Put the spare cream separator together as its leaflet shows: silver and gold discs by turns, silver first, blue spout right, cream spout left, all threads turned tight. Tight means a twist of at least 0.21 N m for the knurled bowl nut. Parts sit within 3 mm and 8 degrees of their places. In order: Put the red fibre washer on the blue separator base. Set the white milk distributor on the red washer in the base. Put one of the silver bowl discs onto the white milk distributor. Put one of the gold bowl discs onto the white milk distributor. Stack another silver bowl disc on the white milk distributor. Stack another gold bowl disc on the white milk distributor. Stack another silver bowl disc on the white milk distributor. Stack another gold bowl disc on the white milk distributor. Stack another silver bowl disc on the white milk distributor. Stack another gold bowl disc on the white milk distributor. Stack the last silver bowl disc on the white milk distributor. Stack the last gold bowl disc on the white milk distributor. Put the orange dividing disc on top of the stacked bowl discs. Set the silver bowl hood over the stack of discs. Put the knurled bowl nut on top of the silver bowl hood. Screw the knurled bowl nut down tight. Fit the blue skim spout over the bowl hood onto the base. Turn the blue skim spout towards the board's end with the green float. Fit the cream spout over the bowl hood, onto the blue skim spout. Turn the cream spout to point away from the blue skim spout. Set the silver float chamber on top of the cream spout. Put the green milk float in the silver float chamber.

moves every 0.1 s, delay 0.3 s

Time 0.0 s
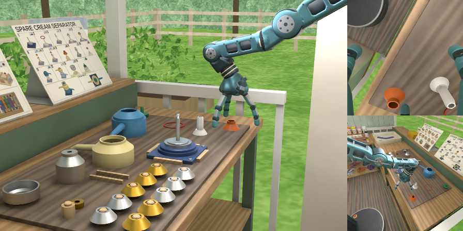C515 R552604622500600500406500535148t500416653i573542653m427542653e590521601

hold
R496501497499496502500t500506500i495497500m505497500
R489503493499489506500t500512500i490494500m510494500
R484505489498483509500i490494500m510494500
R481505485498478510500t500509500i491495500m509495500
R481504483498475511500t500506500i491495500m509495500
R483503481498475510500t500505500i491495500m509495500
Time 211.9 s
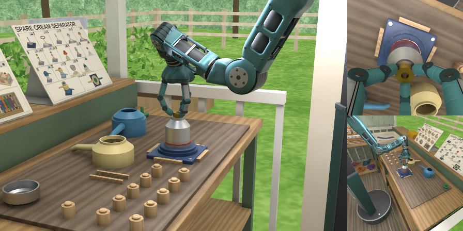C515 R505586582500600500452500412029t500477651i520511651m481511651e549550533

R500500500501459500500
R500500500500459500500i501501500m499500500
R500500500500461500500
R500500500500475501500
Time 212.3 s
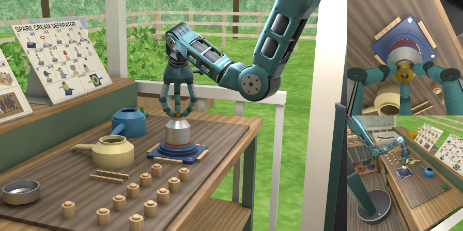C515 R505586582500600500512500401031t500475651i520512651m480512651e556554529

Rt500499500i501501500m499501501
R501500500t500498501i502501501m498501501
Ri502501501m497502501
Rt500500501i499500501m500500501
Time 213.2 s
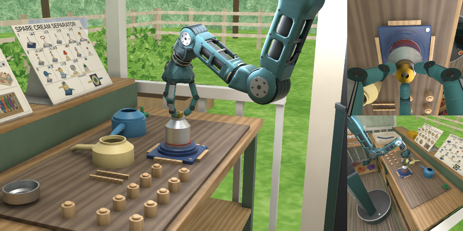C515 R505586582500600500560500420034t500475652i522513653m478513652e561555528

Rt500510496i488493494m511493495
Rt500519490i477486485m523487486
R500501500500503500500t500521489i475486484m524486484
R500500500500518500500t500519490i477487486m521488486
R500500499500534499500t500518491m521488487
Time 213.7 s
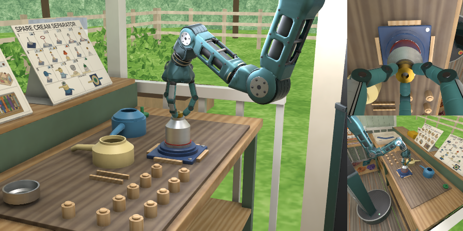C515 R505586582500600500560500420026t500478653i519511653m482511653e561555528

R500500499500542499500i478487487
R500499499500544500500t500519490i477486486m522487486
R500499499500544500500t500522488i474485483m525485483
R500499499500544500500t500524487i471483481m528484481
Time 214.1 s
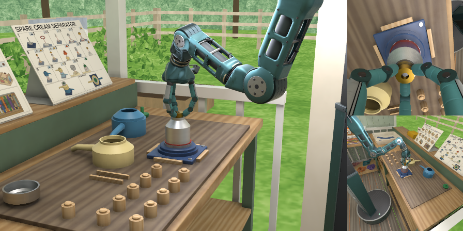C515 R505586582500600500530500405025t500479652i518510652m482510652e559555528

R500499499500543500500t500519491i478487487m522487487
R500499499500540500500t500520490i476486485m524486485
R500499500500526499500t500519491i477486486m523487486
hold
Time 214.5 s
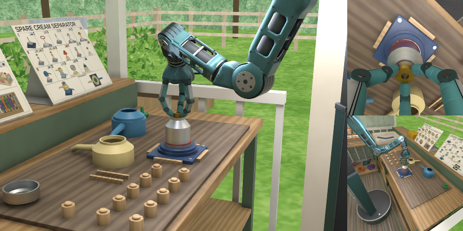C515 R505586582499600500466500406024t500479652i518510652m482510652e552552531

Rt500518491i478487487m521488487
hold
hold
hold
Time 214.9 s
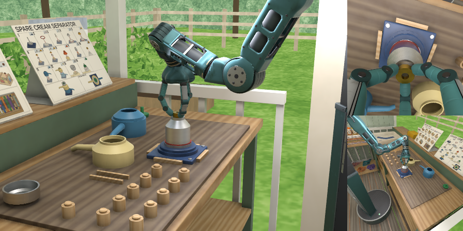C515 R505586582500600500438500421025t500479652i518510652m482510652e547549534

hold
R500498499
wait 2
R500498499500497500500t500509496i489493494m511493494
R500499499500492500500t500499500i499500500m501500500
R500499499500479500500i501500500m499500500
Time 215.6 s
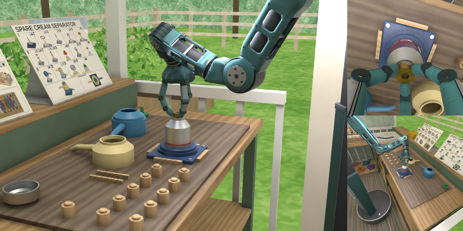C515 R505586582500600500439500421025t500479652i518510652m482510652e547549534

R501499499500465500500t500499500i501501500m499501500
R501499500500459501500t500499500i501501500m498501500
R500500500500458501500t500498499i502501499m498501499
R500500500500458500500t500495499i505503499m496502499
